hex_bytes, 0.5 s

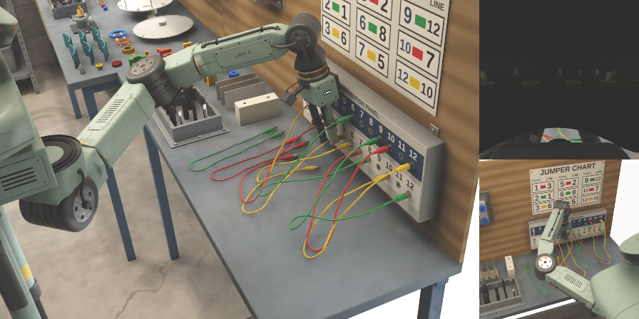R 144 708 1112, 21 97 -7, 38 -15 -91, 18. Base. Camera 829, -5 56 83, 100 9 0

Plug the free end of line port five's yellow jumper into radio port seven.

7898014BC80C809804D9F800800800
